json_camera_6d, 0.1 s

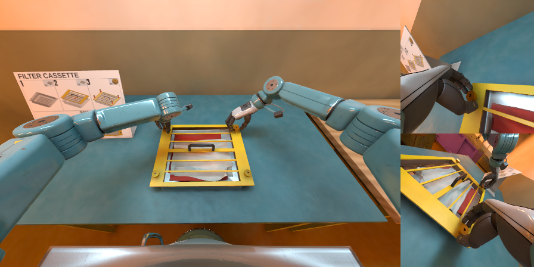R 170 -27 625, 0 64 77, -100 1 -1, 29, tips 14 24 125, 24 69 125, 6 69 125. L -166 -24 624, 0 65 76, 73 53 -44, 30, tips 14 -24 125, 24 -68 125, 6 -69 125. Base. Head 0 50. Camera 520, 0 -64 -77
{"right": {"position": [0.170, -0.027, 0.625], "rotation": [0.012, 0.767, -0.642, -1.000, 0.007, -0.011], "gripper": 0.029, "thumb": [0.014, 0.024, 0.125], "index": [0.024, 0.069, 0.125], "middle": [0.006, 0.069, 0.125]}, "left": {"position": [-0.166, -0.024, 0.624], "rotation": [0.687, -0.553, 0.471, 0.727, 0.526, -0.441], "gripper": 0.030, "thumb": [0.014, -0.024, 0.125], "index": [0.024, -0.068, 0.125], "middle": [0.006, -0.069, 0.125]}, "base": [0.000, 0.000, 0.000], "head": [0.000, 0.871]}

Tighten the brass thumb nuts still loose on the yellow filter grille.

{"right": {"position": [0.170, -0.027, 0.626], "rotation": [0.010, 0.767, -0.641, -1.000, 0.006, -0.008], "gripper": 0.029, "thumb": [0.014, 0.025, 0.125], "index": [0.024, 0.069, 0.125], "middle": [0.006, 0.069, 0.125]}, "left": {"position": [-0.166, -0.024, 0.625], "rotation": [0.689, -0.553, 0.469, 0.725, 0.526, -0.444], "gripper": 0.030, "thumb": [0.015, -0.024, 0.125], "index": [0.024, -0.068, 0.125], "middle": [0.006, -0.070, 0.125]}, "base": [0.000, 0.000, 0.000], "head": [-0.002, 0.872]}
